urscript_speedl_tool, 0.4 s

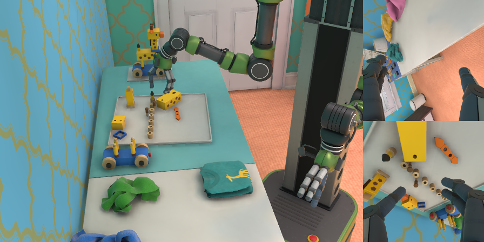R -128 900 1592, -17 96 -23, 81 0 -59, 64, tips 0 -41 145, 12 40 146, -12 40 147. L 328 851 854, -45 66 -59, 40 75 53, 126, tips 0 75 145, 12 -74 147, -12 -74 147. Base. Camera 1029, -2 56 83, 100 4 0

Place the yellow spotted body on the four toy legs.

speedl(in_tool([0.152, -0.029, 0.035, 0.02, -0.08, 0.09]), a=5) # right
rq_move(124) # right
set_thumb([0.000, 0.000, 0.000]) # right
set_index([0.000, 0.000, 0.000]) # right
set_middle([0.000, 0.000, 0.000]) # right
speedl(in_tool([0.000, 0.000, 0.000, 0.00, 0.00, 0.00]), a=5) # left
rq_move(0) # left
set_thumb([0.000, 0.000, 0.000]) # left
set_index([0.000, 0.000, 0.000]) # left
set_middle([0.000, 0.000, 0.000]) # left
set_base([0.000, 0.000, 0.000])
